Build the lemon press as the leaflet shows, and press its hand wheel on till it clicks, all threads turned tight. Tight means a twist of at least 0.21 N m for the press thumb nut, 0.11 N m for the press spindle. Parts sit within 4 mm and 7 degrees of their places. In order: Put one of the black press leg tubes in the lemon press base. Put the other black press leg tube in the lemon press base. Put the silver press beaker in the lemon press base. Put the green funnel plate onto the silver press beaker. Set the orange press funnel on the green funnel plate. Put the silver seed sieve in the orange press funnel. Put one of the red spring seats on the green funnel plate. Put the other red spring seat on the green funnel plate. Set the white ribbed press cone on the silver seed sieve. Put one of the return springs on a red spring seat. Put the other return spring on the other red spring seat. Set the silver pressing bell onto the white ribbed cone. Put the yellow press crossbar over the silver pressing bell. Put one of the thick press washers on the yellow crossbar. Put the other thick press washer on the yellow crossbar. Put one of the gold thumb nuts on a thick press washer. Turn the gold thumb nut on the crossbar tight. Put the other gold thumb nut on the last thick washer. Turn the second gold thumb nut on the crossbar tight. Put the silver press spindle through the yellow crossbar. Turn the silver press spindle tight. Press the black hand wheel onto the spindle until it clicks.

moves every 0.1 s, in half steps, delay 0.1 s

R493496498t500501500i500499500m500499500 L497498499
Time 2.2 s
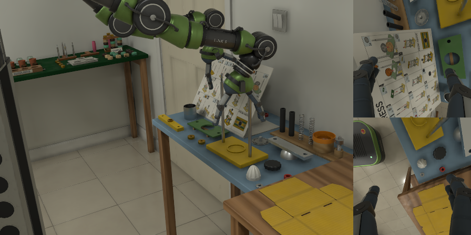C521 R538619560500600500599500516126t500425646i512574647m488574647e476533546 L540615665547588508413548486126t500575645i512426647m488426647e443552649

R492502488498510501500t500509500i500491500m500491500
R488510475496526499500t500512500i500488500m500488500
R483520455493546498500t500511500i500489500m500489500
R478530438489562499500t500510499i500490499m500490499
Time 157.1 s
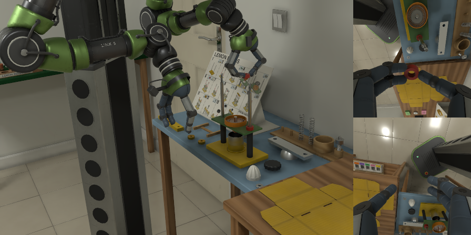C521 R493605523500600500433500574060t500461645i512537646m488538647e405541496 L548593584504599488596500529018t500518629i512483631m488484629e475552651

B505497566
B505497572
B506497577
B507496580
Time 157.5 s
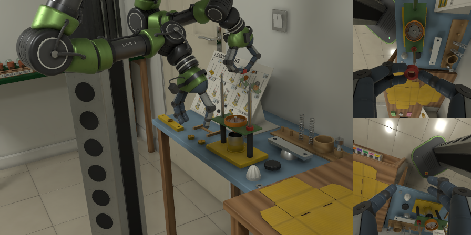C521 R504605528500600500420500560060t500461645i512537646m488538647e423541486 L547593599506599489588500547018t500518629i512483631m488484629e463552651

B507496582
Lt500496499m500502500 B506496583
B506496583
B506496581
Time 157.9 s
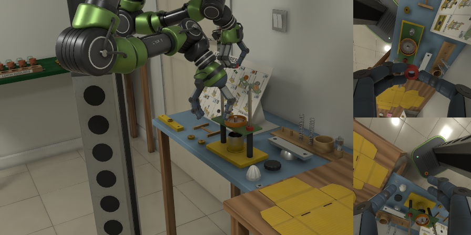C521 R518605538500600500408500540060t500461645i512537646m488538647e449541478 L542593617508599491575500566018t500518629i512483631m488484629e448552648

B506496578
B506497574
B506497568
B505497561
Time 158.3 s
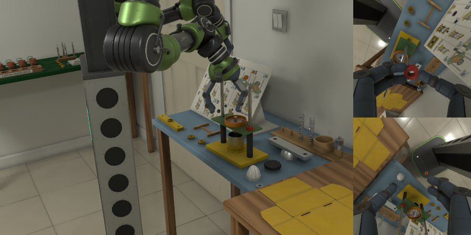C521 R528605551500600500402500518060t500461645i512537646m488538647e475541476 L533593633510599493558500582018t500518629i512483631m488484629e435552642

B504497553
B503498545
B503499536
B502499526
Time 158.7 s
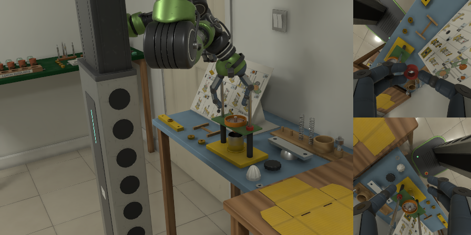C521 R533605560500600500400500503060t500461645i512537646m488538647e492541478 L526593642511599495545500589018t500518629i512483631m488484629e427552636

B501499515
hold
hold
L504498486500502500500 B500500500
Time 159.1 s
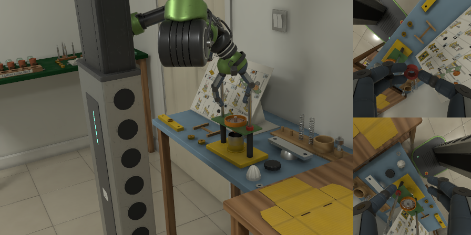C521 R534605564500600500400500496060t500461645i512537646m488538647e498541480 L522593646511599495539500592018t500518629i512483631m488484630e424552633

L512496473500504500500
L524492450500506500500
L536488429500508500500
L543484412500510500500
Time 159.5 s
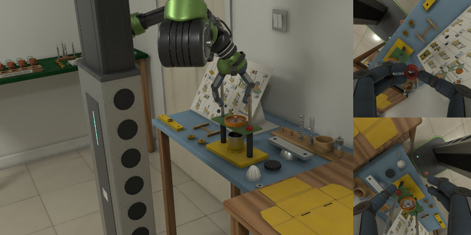C521 R534605564500600500400500496060t500461645i512537646m488538647e498541480 L524593642511599495541500591018t500518629i512483631m488484630e426553636

L546484407500510500500
L535498426500508500500
L524514450498506501500
L511518475
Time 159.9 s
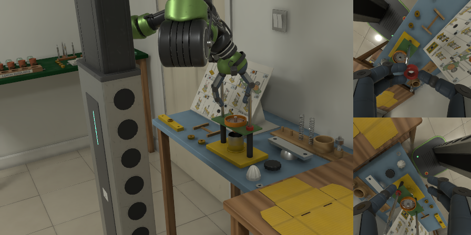C521 R534605564500600500400500496060t500461645i512537646m488538647e498541480 L531591629511599495545499589018t500518629i512483631m488484630e437556640

hold
hold
L498502501
hold
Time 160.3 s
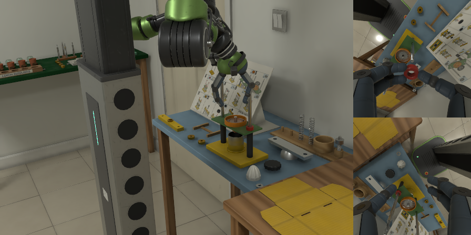C521 R534605564500600500400500496060t500461645i512537646m488538647e498541480 L532593626511599495546500589018t500518629i512483631m488484630e439557640

hold
L500504500499500504500
L501510502500500506500
L501520502500500506500
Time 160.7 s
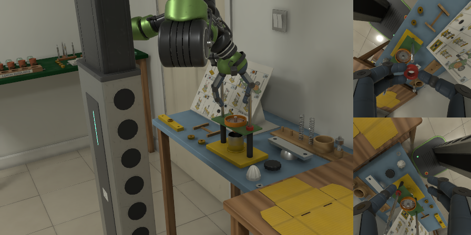C521 R534605564500600500400500496060t500461645i512537646m488538647e498541480 L532593626510599494546501589018t500518629i512483631m488484630e439557640

L499528503
L498534501
L498538501
L498542501
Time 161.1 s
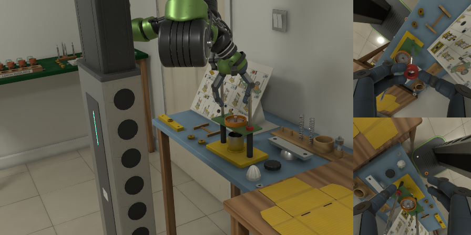C521 R534605564500600500400500496060t500461645i512537646m488538647e498541480 L532598626507600494546502589018t500518629i512483631m488484630e439557640

L498546501
L500548500
L500546500
L498534501
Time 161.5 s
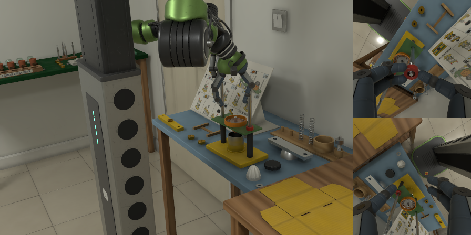C521 R534605564500600500400500496060t500461645i512537646m488538647e498541480 L532605626507600494546502589018t500518629i512483631m488484630e439557640

hold
hold
hold
hold
L500500500
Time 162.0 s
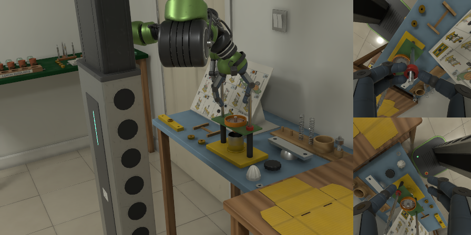C521 R534605564500600500400500496060t500461645i512537646m488538647e498541480 L532608626507600494546502589018t500518629i512483631m488484630e438557640

L500504500
L500508500
L500510500
L500510500
hold
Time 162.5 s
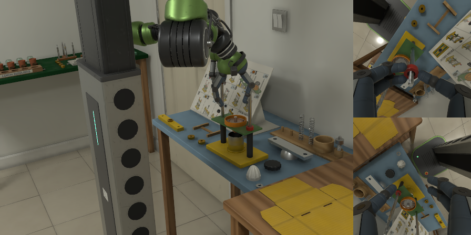C521 R534605564500600500400500496060t500461645i512537646m488538647e498541480 L532610626507600494546502589018t500518629i512483631m488484630e438557640

hold
hold
hold
L499514503495500497500
L497526503491498492500
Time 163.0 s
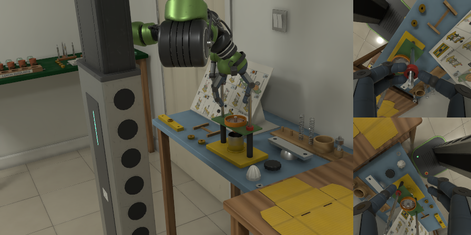C521 R534605564500600500400500496060t500461645i512537646m488538647e498541480 L533610626508600494546502589018t500518629i512483631m488484630e438557640

L497532503482498485500
L497526503474498477500
L497518503467498471500
L496514501466500467500
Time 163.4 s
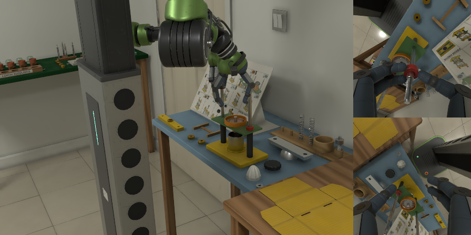C521 R534605564500600500400500496060t500461645i512537646m488538647e498541480 L533615626516598484546507588018t500518629i512483631m488484630e433555640

L496512501466500467500
L496516501466502467500
L499526503469502468500t500496499i500505498m500503498
L499542503471502469500
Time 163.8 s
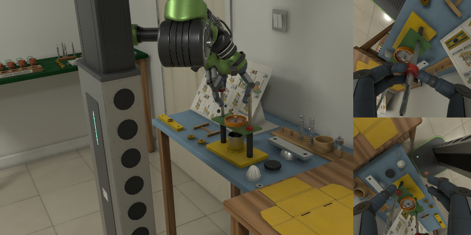C521 R534605564500600500400500496060t500461645i512537646m488538647e498541480 L533617626532589466549515586017t500517629i512483631m488484630e423552637

L499568503
L499588503489500487500
L500600500
L500600500
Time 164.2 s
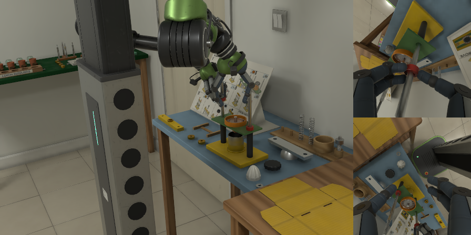C521 R534605564500600500400500496060t500461645i512537646m488538647e498541480 L533628626541580457551518584017t500517629i512483631m488484630e419550631

L500582500
L498560501i500506497m500501500
L498536501
hold
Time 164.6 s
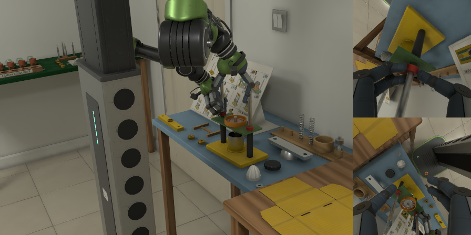C521 R534605564500600500400500496060t500461645i512537646m488538647e498541480 L533641626542580457551518584016t500516629i512483631m488485629e424552631

hold
hold
hold
R506522500500504500500 Lt500498499i500503499
R517548501500510500500 L499500503t500499500i500501500m500500501
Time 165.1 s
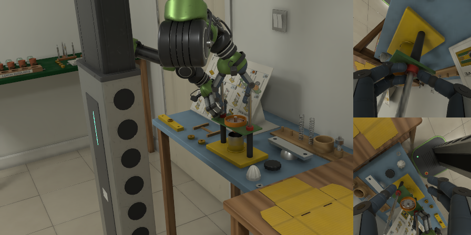C521 R534605564500600500400500496060t500461645i512537646m488538647e498541480 L533642626542580457551518584016t500516629i512483631m488485629e425553631

R527582500500516500500 L489494512t500502500i500498500m500498500
R536604501500522500500 L477484526t500503500i500497500m500497500
R539618498500526500500 L457466550503494501500t500505500i500496500m500496500
R542624499500526500500 L443448571504486505500t500509500i500492500m500493499
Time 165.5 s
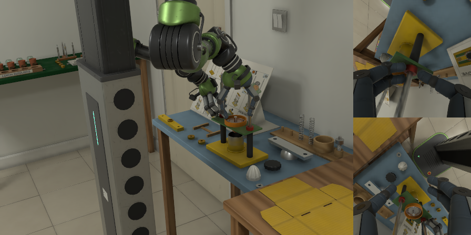C521 R539618564500600500400500505060t500461645i512537646m488538647e494543484 L531641628542580457551518584021t500519629i512481631m488481630e424552630

R542626499500526500500 L439444589509468514500m500492500
R544626498500526500500 L444448600514450523500i500496499m500494500
R544626500499526498500 L451454608519434532500m500497501
R544622498499526498500 L455454615518426536500
